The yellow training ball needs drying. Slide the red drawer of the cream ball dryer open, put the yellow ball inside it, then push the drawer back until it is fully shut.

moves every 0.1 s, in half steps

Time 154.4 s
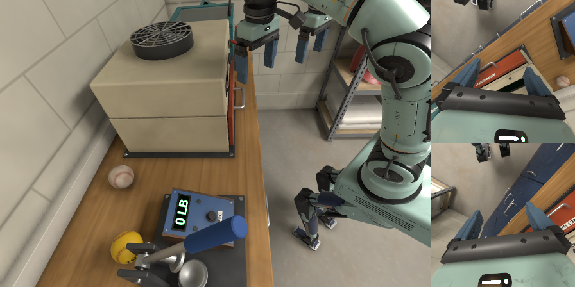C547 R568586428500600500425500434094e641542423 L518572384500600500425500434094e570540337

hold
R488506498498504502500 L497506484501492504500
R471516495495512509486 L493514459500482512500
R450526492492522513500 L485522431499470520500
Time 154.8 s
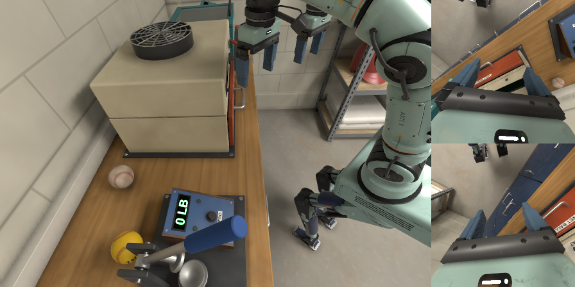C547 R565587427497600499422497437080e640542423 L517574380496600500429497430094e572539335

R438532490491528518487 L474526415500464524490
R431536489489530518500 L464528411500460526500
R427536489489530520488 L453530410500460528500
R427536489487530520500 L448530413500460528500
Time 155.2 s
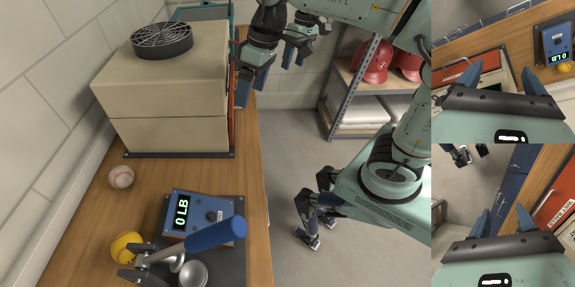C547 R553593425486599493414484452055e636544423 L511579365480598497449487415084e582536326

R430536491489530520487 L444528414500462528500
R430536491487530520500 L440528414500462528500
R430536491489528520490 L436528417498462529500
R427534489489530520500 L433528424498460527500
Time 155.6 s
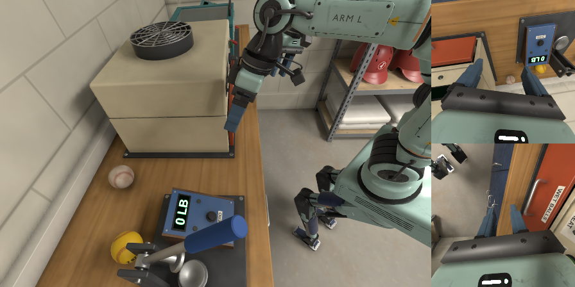C547 R541599424473596490409471470032e632547423 L501584350466593491473480406084e587536322

R429536489489530520500 L432528430498460527500
R430534491489530520500 L427528437500460526500
R430534493487530520500 L426528439500460526500
R432532493489528520500 L422526443498460527500
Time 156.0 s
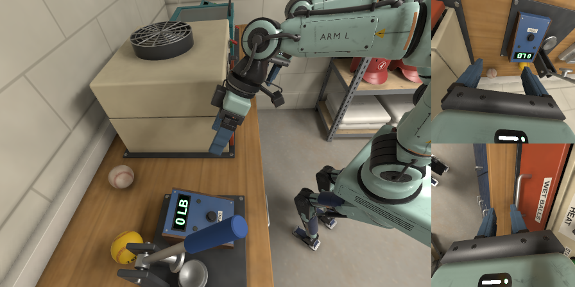C547 R528606422460591489409459489032e627549422 L488589339455587481500478402084e586536324

R434532492489528518500 L421526448498460527500
R442528493490524516500 L421526450498460527500
R453522495492520513500 L421526450498458527500
R471514496495512509500 L423526449498458527500
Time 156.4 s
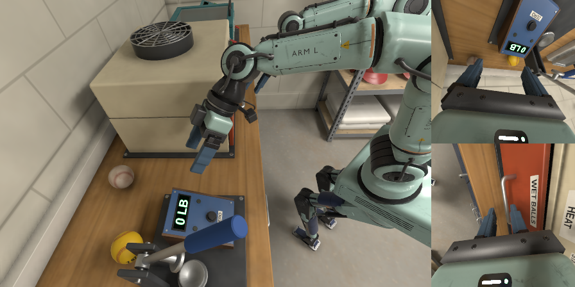C547 R519610421451587491413451504032e622552421 L474594330449579467527479406084e578537328

R486506498 L423524451498458527500
L423524451498460527500
L423526451498460525500
L424526453496460525500
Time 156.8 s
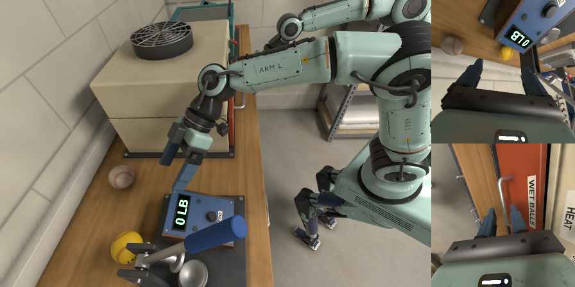C547 R518611421450586491414450506032e622553421 L461598321447571453552484416084e566542333

L426526457496460525500
L429526459496458527500
L433526458496458527500
L435528460496460527500
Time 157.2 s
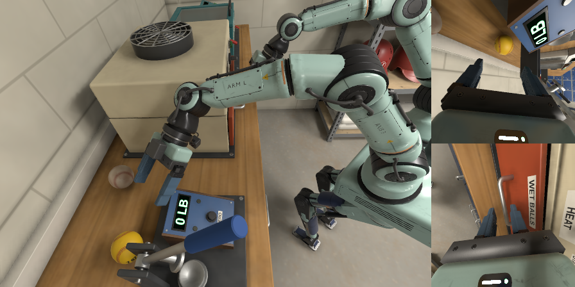C547 R518611421450586491414450506032e622553421 L449603313451562439574492433084e552551338

L437528461496460525500
L444532464496460525500
L450534465496458523500
L463538469496462523500
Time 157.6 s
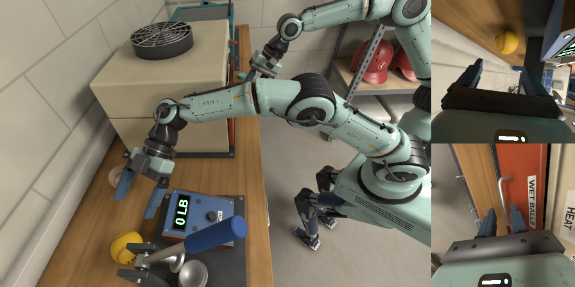C547 R518611421450586491414450506032e622553421 L439608307459553426588502453084e539566343

L478536473497466519500
L489528481496478515500
L496514490497488509500
hold
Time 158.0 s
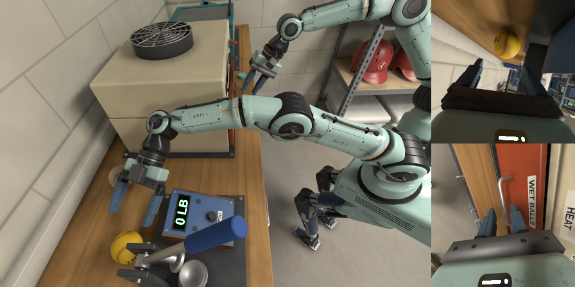C547 R518611421450586491414450506032e622553421 L437613304465549420593509465084e532578345

hold
hold
R498502500 L500502498
R492514499 L494508487502502498500
R484526499 L490518473503504495500
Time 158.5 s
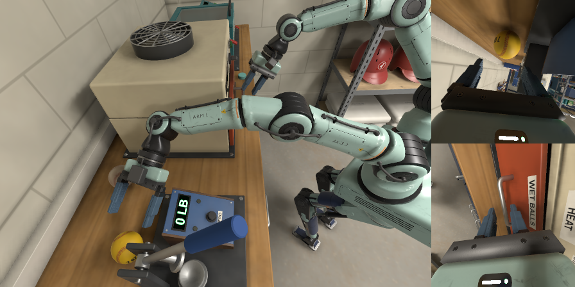C547 R517612421450586491414450506032e621553421 L436613303465549420593509465084e532578345

R477538498 L484530462503504493500
R475538498 L483538456503504493500
R477536498 L483544458
R481530497 L484544460502502498500
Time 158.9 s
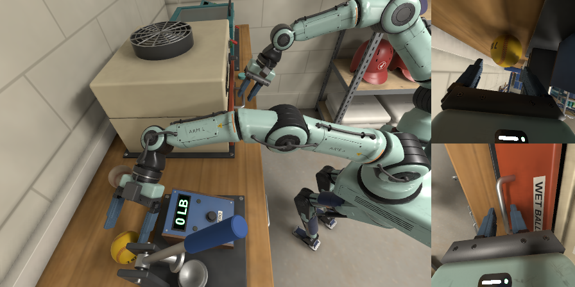C547 R513618420450586491413450506032e617556421 L434620296465552422593506463084e529583341

R487522496 L487544468
R491516497 L488542474
L491536483
L494532487
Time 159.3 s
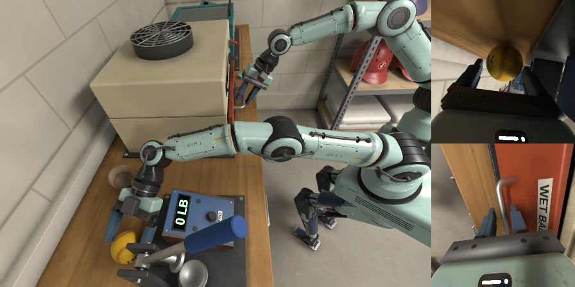C547 R511621420450586491414450506032e615558420 L432627291465552422593506463084e527590339

R498500500 L497524492
L497518494
L498510498
hold
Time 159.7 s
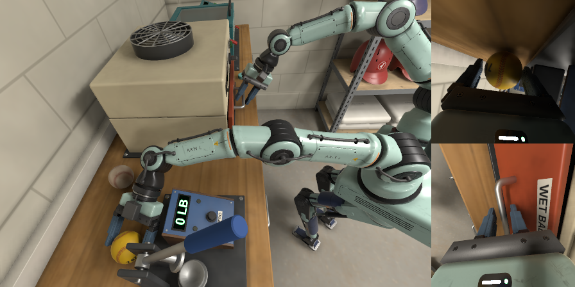C547 R511621420450586491414450506032e615559420 L431630290465552422593506463084e526592338

hold
R500500500500500500468 L500500500500500500460
L500500500500500500460
L500500500500500500460
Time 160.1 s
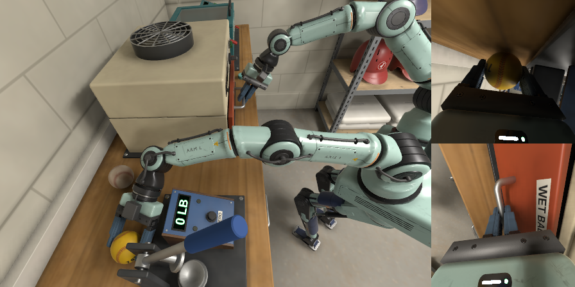C547 R511621420450586491414450505012e615559420 L431630290465552422593506463072e526592338

L500500500500500500490
R504502501 L500498500500500500490
R512502500 L503486504500500500490
R526502498 L505470507
R548502496 L508442513
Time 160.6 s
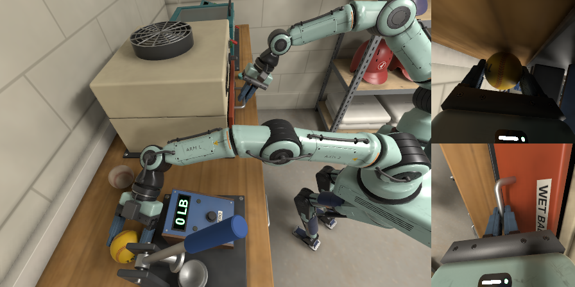C547 R512621420449586491414450505012e616558421 L431629291465552422593506463072e526591338

R572502495 L513422520500502500500
R594502493 L527408532504504497500
R606502493 L545406543507504495500
R614502492 L569410552513506494500
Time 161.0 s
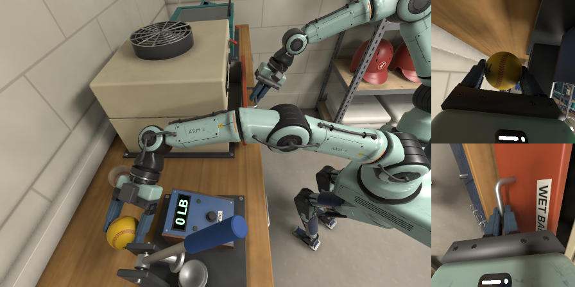C547 R524621419448585491414449505012e627549422 L435615296465554424592506461072e531579340

R618502491 L588420557517510493500
R620502491 L604434558521512491500
R618502491 L613448561523512490500
R614502492 L619462560522512488500
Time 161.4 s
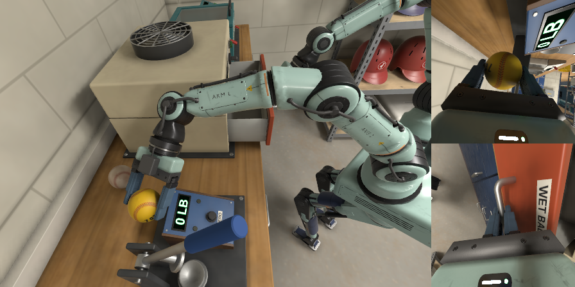C547 R544621418448585492414449505012e643541423 L451603306463564433590506456072e547556339

R606502493 L623472561522512488500
R592502494 L625478561522512488500
R572502495 L625480563523510490500
R546502497 L620482568521510491500
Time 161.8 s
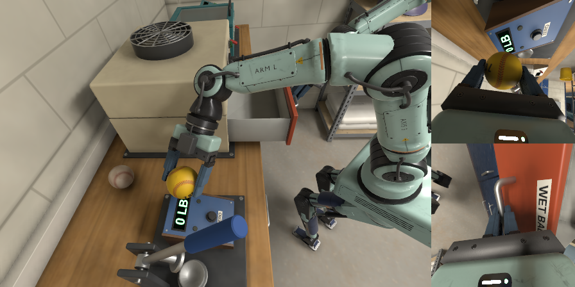C547 R559621417449585492414449505012e657538424 L472598316462574445586507450072e567542333

L617484573521508491500
L612484581519508491500e581472475
L609484588519506491500
L604482595517504491500
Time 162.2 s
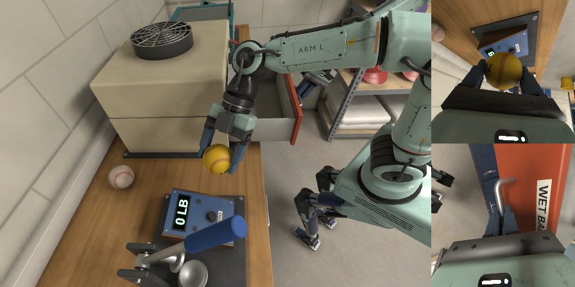C547 R561621417449586492414449505012e659538424 L492595330463582456584509447072e582536327

L600484597517504489500
L591484603515504490500
L581486603515502490500
L561486594513502492500
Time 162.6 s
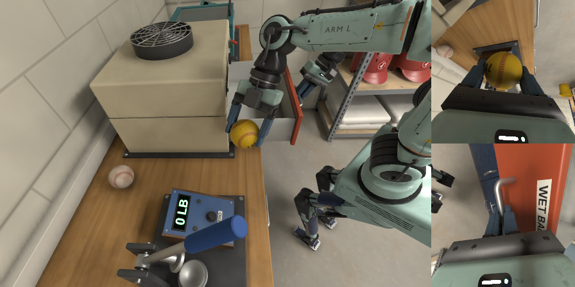C547 R561621417449586492414449505012e659538424 L508593347467587464583509445072e589535325

L544490576511500492500
L524494549
L510496525
hold
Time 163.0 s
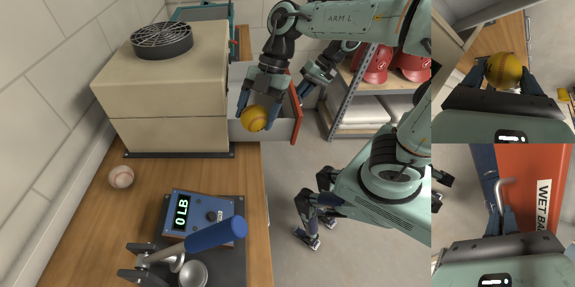C547 R561621417449586491414449505012e659538424 L514591357470590468584509446072e587535326

hold
hold
L507496531504502497500
L514494565505502495500
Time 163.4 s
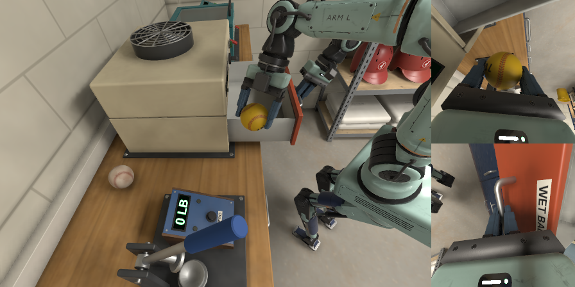C547 R561621417449586492414449505012e659538424 L514591359470591469583509446072e587535326

L521494604509502493500
L520500624511502490500
L517522631514502488500
L516546625514502488500
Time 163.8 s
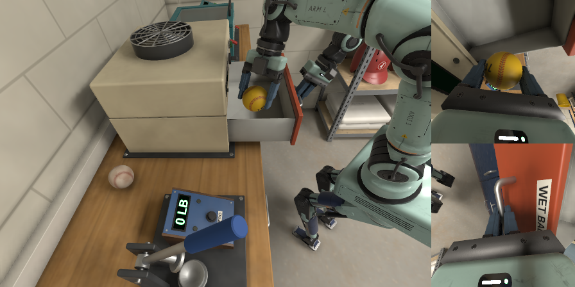C547 R561621417449586492414449505012e659538424 L517593380476594476583507445072e577537333

L512578601515502490500
L510598575513502490500
L505606546511502492500
L503602522507502495500
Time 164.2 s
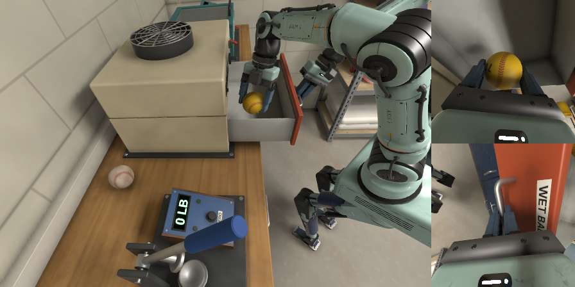C547 R561621417449586491414449505012e659538424 L518609393481597483583506445072e568541340

L503586506504502497500
L502572500
L502550500
L502536500500500500522
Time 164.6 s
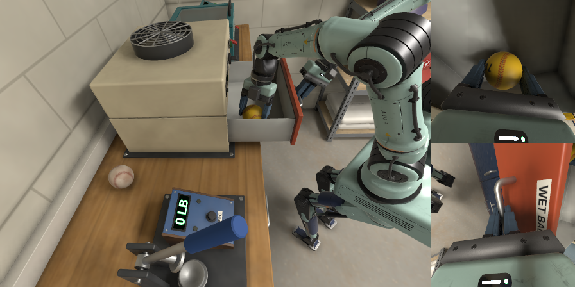C547 R561621417449586491414449505012e659538424 L518622394482597484583506444073e565542341

L502518500
hold
hold
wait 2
L502472502
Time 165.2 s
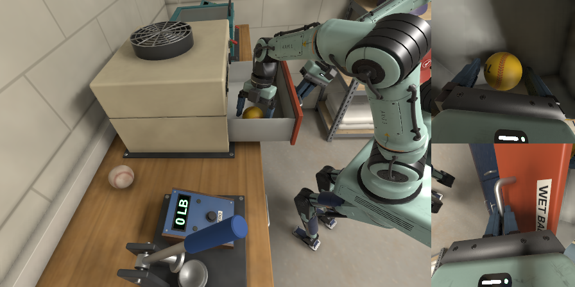C547 R561621417449586491414449505012e659538424 L519623394482597484583506444094e565542342

L507442505
L513404504
L520388497
L526386472500498498500
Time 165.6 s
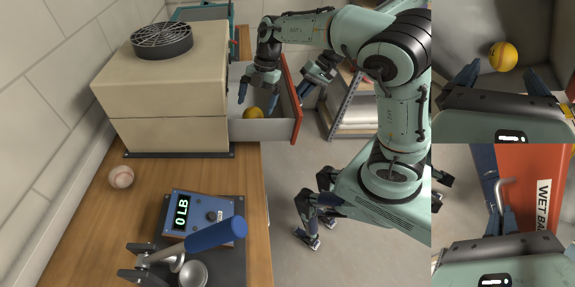C547 R561621417449586491414449505012e659538424 L521607394482597484583506444094e568540340

R502502500 L532400444
R490502500 L533426414
R472502502 L533450391
R446502504 L532468380
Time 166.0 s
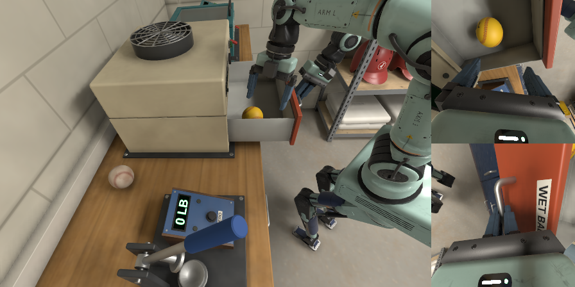C547 R560621417450586491413450505012e657538424 L527594379483597484583506445094e580536330

R418502505 L527480376500500500500
R400502508 L522486383500502500500
R388502508 L520490394
R382500509 L517492414
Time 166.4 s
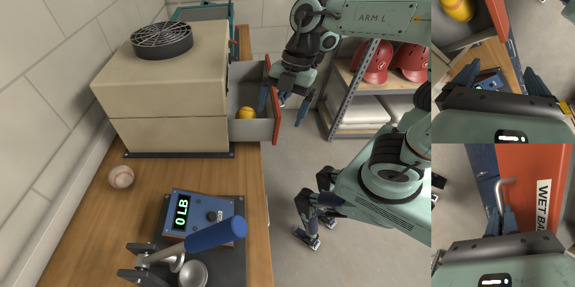C547 R544621418451587491413451505012e644541423 L531592359482597484583506444094e596535319

R380500509 L512494437
R382500509 L507496465
R388500510
R400500508
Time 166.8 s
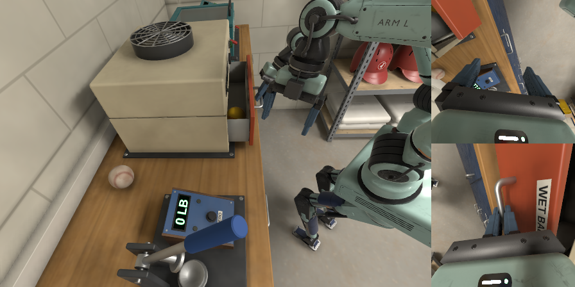C547 R525621419451587490413452505012e628549422 L533591352482597484583506444094e602535315

R410500508
R424500506
R436500506
R452500504
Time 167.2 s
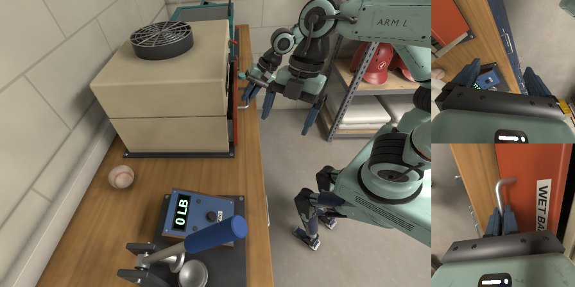C547 R514621419451587490413451505012e617556421 L533591352482597484583506444094e602535316

R464500504
hold
R488502502
hold
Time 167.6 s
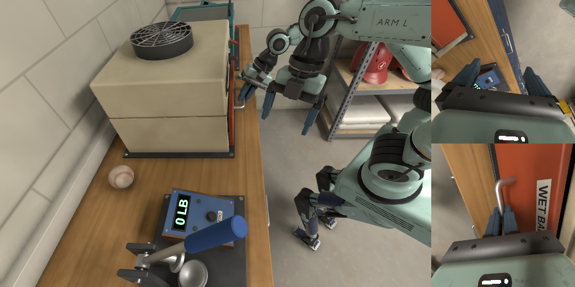C547 R511621420451586490413451505012e614559420 L533591353482597484583506444094e602535316

hold
hold
hold
hold
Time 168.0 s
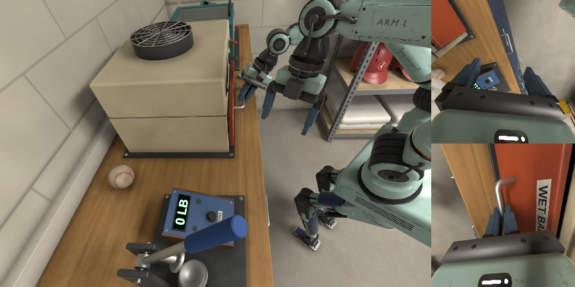C547 R511621420451586490413451505012e614559420 L533591353482597484583506444094e602535316

L496502499
hold
hold
L498500500
